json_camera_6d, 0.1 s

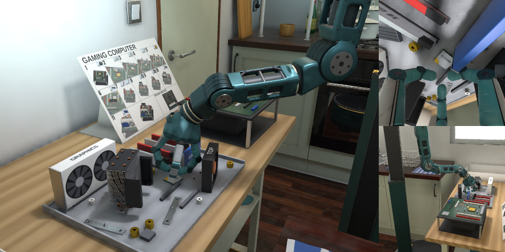R -42 122 829, -22 96 18, 85 28 -44, 25, tips 0 -21 136, 18 10 136, -18 10 136. Base. Camera 488, 0 -91 -41
{"arm": {"position": [-0.042, 0.122, 0.829], "rotation": [0.471, -0.053, 0.881, 0.854, 0.280, -0.439], "gripper": 0.025, "thumb": [0.000, -0.021, 0.136], "index": [0.018, 0.010, 0.136], "middle": [-0.018, 0.010, 0.136]}, "base": [0.000, 0.000, 0.000]}

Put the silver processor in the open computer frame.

{"arm": {"position": [-0.042, 0.114, 0.835], "rotation": [0.548, -0.175, 0.818, 0.827, 0.259, -0.499], "gripper": 0.047, "thumb": [0.000, -0.032, 0.137], "index": [0.027, 0.016, 0.137], "middle": [-0.028, 0.016, 0.137]}, "base": [0.000, 0.000, 0.000]}
